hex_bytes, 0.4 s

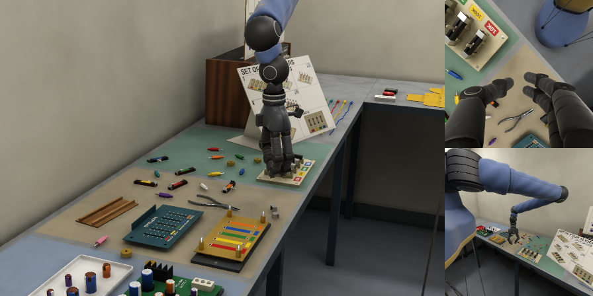R 149 528 1414, 5 100 2, 35 0 -94, 18, tips 0 -21 177, 15 19 178, -15 19 178. Base. Camera 1465, 1 32 95, 100 -2 0

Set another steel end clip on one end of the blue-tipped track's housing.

6C1A9A8108167BC250E16800800800800800800800800800800800800
